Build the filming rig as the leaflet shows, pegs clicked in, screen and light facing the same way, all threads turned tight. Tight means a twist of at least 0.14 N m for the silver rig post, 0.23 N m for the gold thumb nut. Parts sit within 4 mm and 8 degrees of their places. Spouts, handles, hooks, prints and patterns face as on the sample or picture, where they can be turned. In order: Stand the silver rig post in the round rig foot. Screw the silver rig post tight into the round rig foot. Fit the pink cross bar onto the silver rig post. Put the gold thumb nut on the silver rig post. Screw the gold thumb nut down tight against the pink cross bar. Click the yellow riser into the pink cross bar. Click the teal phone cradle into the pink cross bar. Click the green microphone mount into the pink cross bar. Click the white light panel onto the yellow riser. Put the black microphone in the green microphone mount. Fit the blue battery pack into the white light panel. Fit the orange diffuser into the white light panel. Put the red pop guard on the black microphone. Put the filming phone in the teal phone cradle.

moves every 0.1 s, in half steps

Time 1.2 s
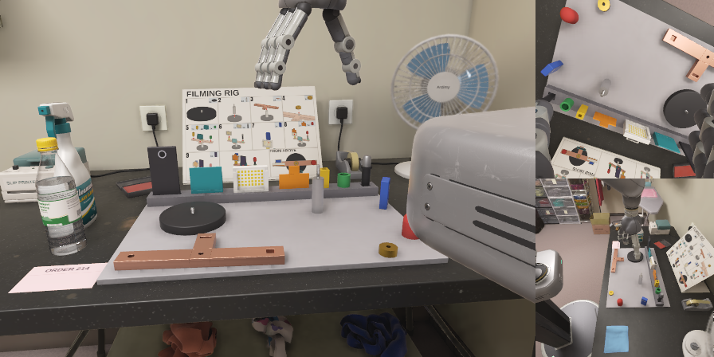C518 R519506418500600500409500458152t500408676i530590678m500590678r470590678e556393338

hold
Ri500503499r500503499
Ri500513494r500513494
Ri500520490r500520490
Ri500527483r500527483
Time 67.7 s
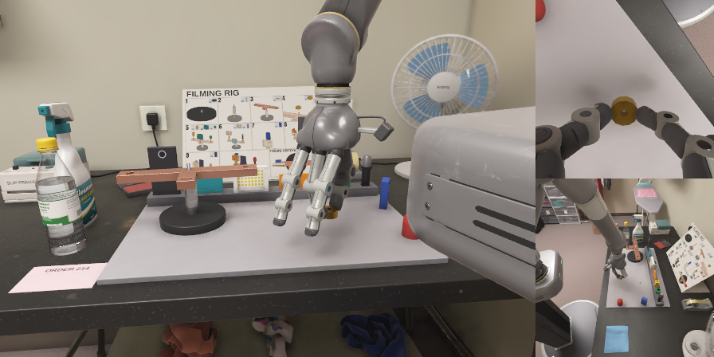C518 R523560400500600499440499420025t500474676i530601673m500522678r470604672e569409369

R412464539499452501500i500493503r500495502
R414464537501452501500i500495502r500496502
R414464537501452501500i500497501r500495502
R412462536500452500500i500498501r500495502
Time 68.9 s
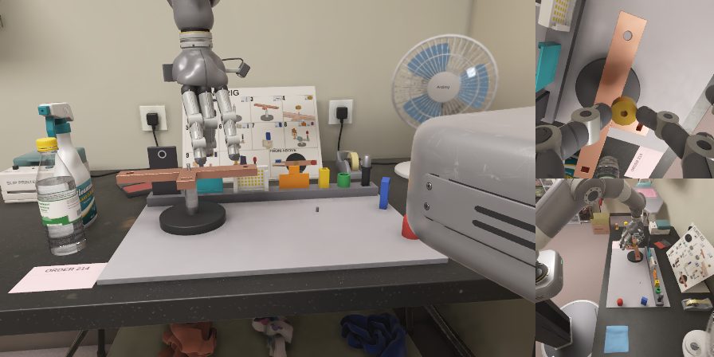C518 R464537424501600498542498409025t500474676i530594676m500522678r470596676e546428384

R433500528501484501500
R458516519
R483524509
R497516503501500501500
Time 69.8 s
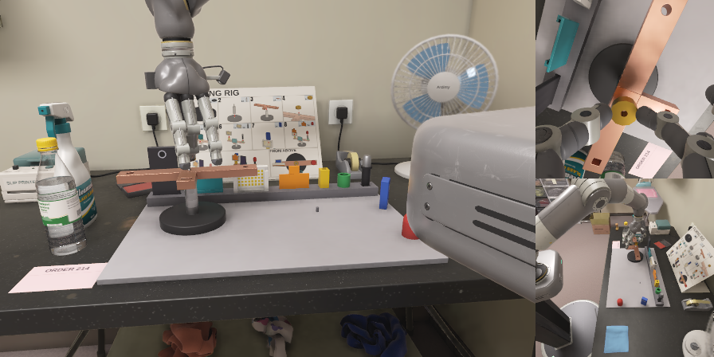C518 R457541428501600499546498411025t500474676i530594676m500522678r470596676e538436386

R499504499500500497500e499508504
R500506500
R500506500
R501506499
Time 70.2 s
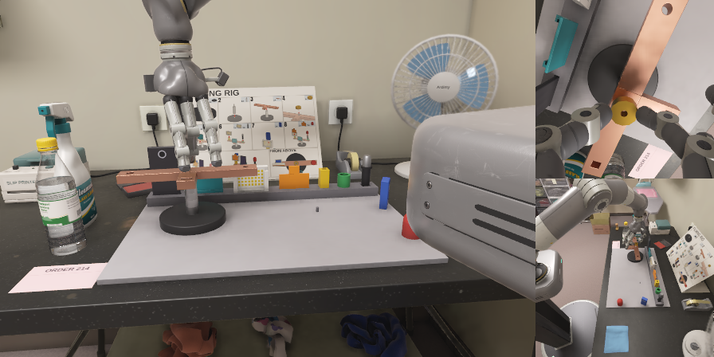C518 R456542427502600499546498411025t500474676i530594676m500522678r470596676e537438387

R501506499
R500510500
R500510500
R500508500
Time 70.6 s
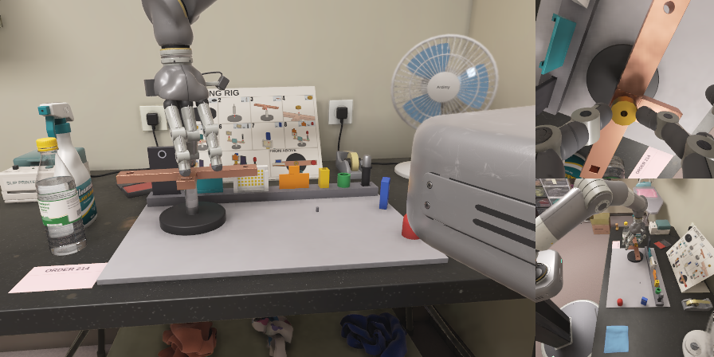C518 R456544427502600499546498411025t500474676i530594676m500522678r470596676e537438387

R500508500
hold
hold
R500500500500526500500
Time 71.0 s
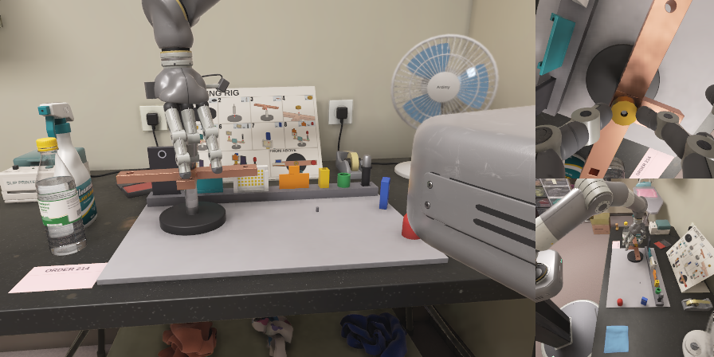C518 R456545427502600499546498411025t500474676i530594676m500523678r470596676e537439387

R500502500500556500500
R500502500500578500500e484484482
R500500500500594500500
R500500500500602500500
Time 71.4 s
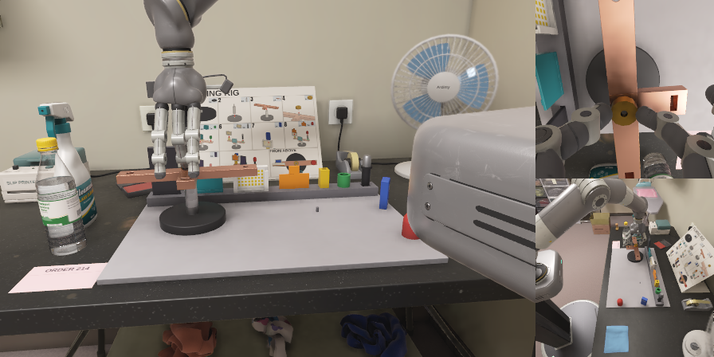C518 R456545427501600498492498400025t500474676i530594676m500522678r470596676e534436384

R501500501500602500500
R501502501500602500500
R501502501500604500500
R501500501500602500500
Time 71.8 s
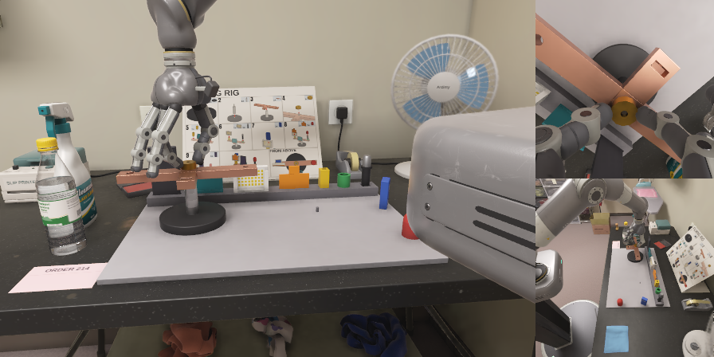C518 R456545428499600498424498436025t500474676i530594676m500523678r470596676e532433381

R501502501500602500500
R501502501500602500500
R501500501499602501500
R501502501499602501500
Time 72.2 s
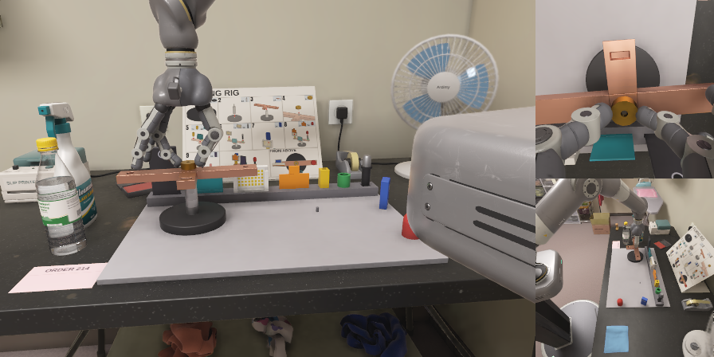C518 R456545428498600499400498508025t500474676i530594676m500523678r470596676e529430377

R500502500500602500500
R501502499499602499500
R503502500499602499500
R503502500500602500500
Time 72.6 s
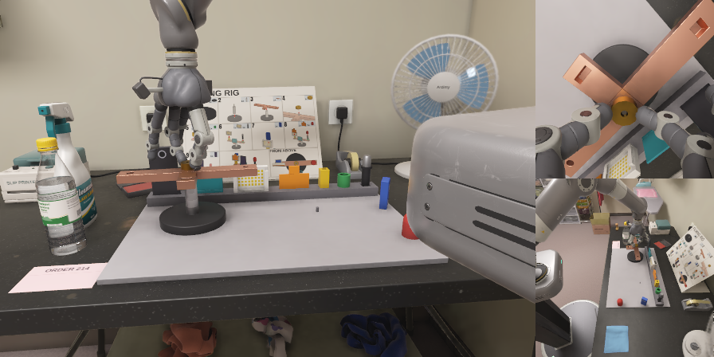C518 R457545428498600500435498576025t500474676i530594676m500523678r470596676e524428372

R501502499500604500500
R501502499500606500500e478496480
R501502499500606500500
R501502499500606500500
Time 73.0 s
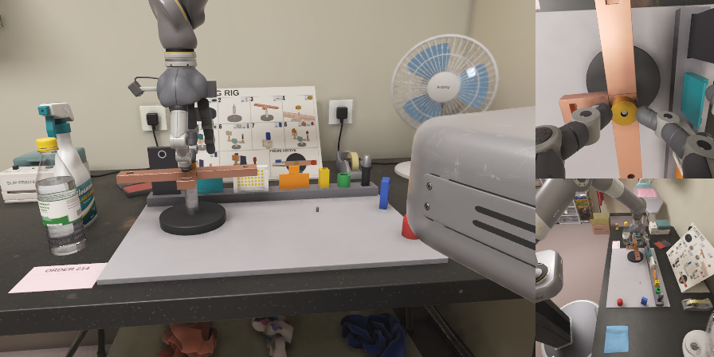C518 R457545428498600502501498600025t500474676i530594676m500522678r470596676e519426367

R501502499500606500500
R501502499499608499500
R501502499499608499500
R499502499501610499500
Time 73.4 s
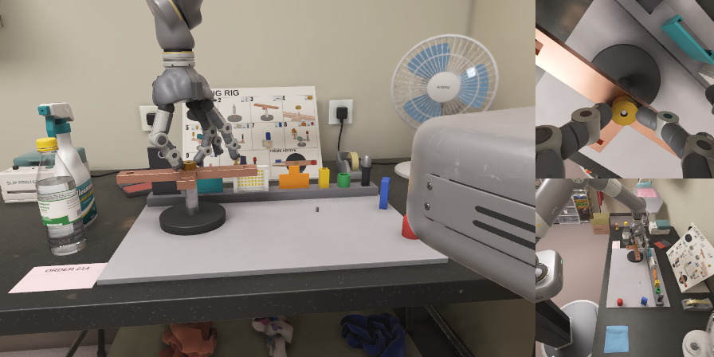C518 R457545428501600502580498560025t500474676i530594676m500522678r470596676e513427361

R499502499501612499500
R500502500500612500500
R500502500500612500500
R499502499500612500500e475514483
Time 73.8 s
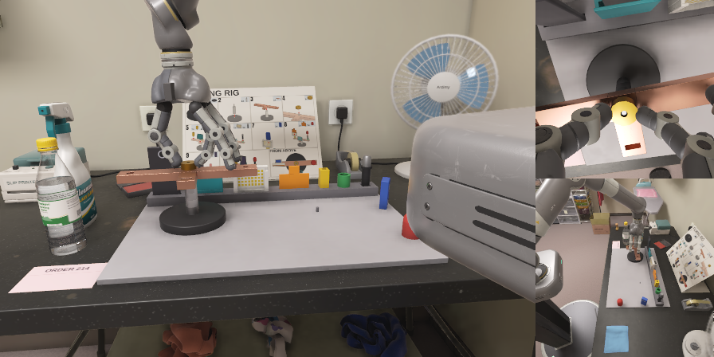C518 R457545427502600501598498478025t500474676i530594676m500522678r470596676e506430356

R499502499499612499500
R500502500499612499500
R500504500500602500500
R500502500500574500500
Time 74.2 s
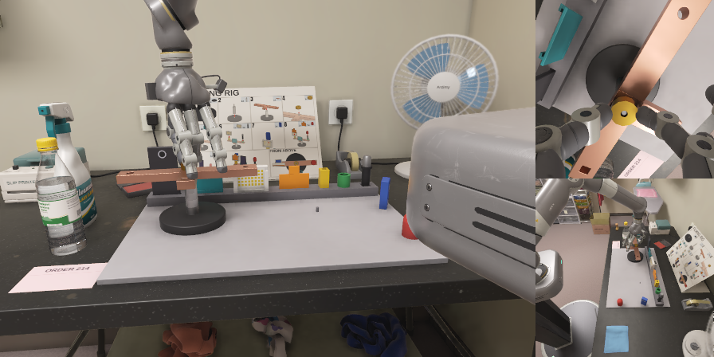C518 R456545427502600499549498413025t500474676i530594676m500522678r470596676e501433352

R500502500500550500500
R500504500499542499500e478516482
R501504499499542499500e455538463
R503506500499542499500t500507498m500490497e439560448
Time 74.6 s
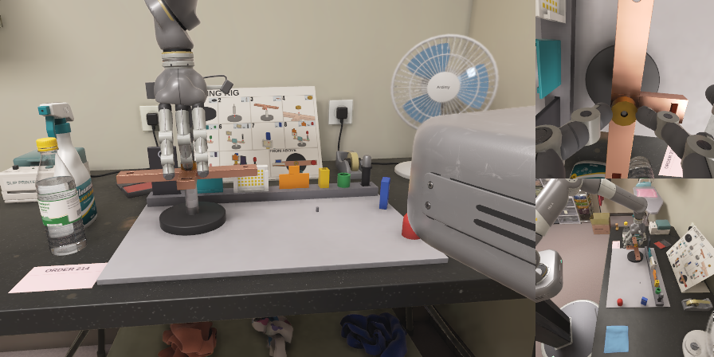C518 R456545428501600498514497401025t500474676i530594676m500522678r470596676e495438347

R503506500501542499500t500502499m500496499e434576444
R503506500501540499500t500499500m500501500e437592447
R503504500500536500500t500498500m500502500e447598457
R500504500500520500500t500497500m500503500
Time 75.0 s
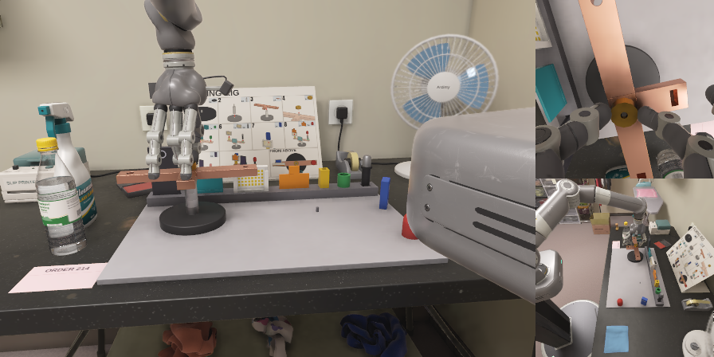C518 R457545427501600498486498401027t500473676i530594676m500524678r470595676e482456336

R499502501500506500500t500495500m500504500e491522495
R500500500t500495500i500514493m500505500r500514493e497508500
Rt500497500i500520489r500520489
R501500499500492500500i500522486r500519488
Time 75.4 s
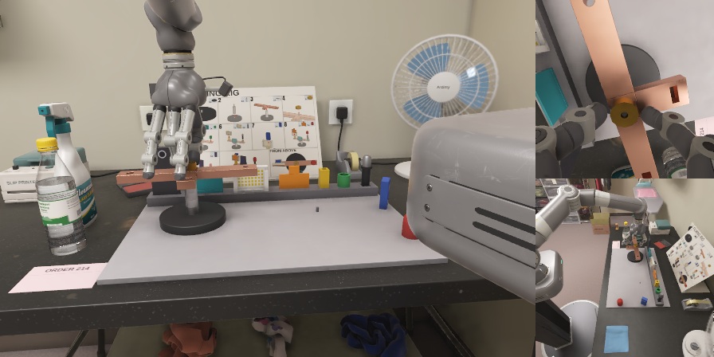C518 R456546427501600498480498402038t500468676i530606671m500529678r470607670e481459335

R503498500500472500500i500516489r500514490e496510496
R503498500501446501500i500511492r500510492
R499500499501420501500i500506495r500507494
R500496500500404503500
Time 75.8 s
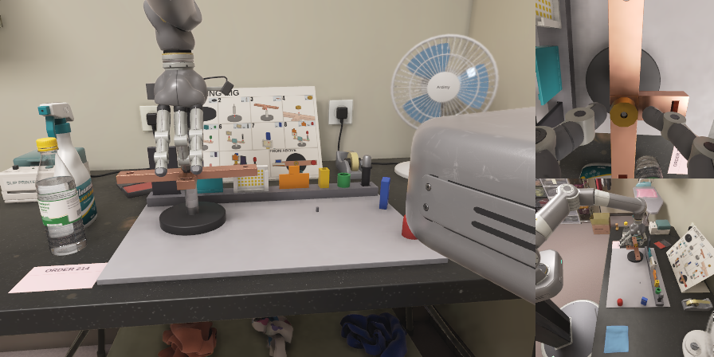C518 R456546427501600499510499401039t500468676i530623659m500530678r470622660e481457335

R504496501499396501500i500502498r500504496
R503496500500392500500i500503497
R500498500501390501500
R500498500501390501500i500504496r500503497
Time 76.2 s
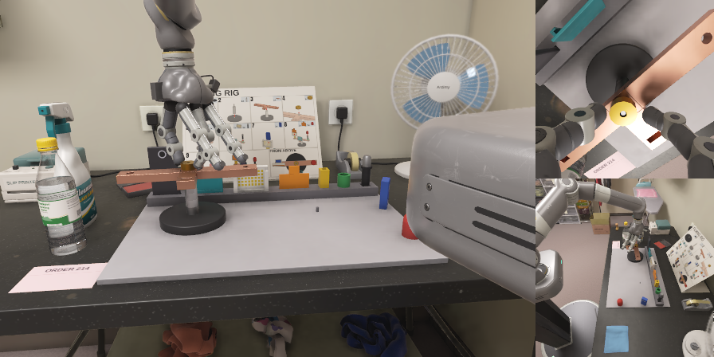C518 R457545427501600499585499447039t500468676i530622660m500530678r470621660e486447338

R501498501500392500500
R500500500500392500500
R500500500500392500500
R500498500500392500500r500503497
